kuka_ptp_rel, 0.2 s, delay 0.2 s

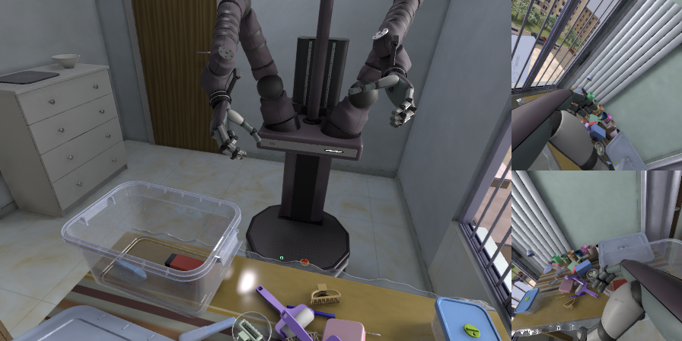R joints -3 13 -3 108 41 19 -3, 615 -144 336, 14 77 -63, 94 -30 -15, 70, tips 15 0 140, 24 84 141, 6 84 141, -9 32 70, -22 32 63. L joints 15 -13 26 131 43 -14 35, 561 162 473, 70 -68 -24, -66 -74 17, 114, tips 15 24 137, 21 -109 141, 4 -109 141, -13 -110 136, -28 -111 118. Torso joints 536. Camera 1330 43 688, -84 -19 -51, -24 97 2

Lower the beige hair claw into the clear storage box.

R: PTP_REL {A1 0.13, A2 7.05, A3 3.10, A4 -6.91, A5 -2.21, A6 0.05, A7 -5.11}
R: GRIP(69.9)
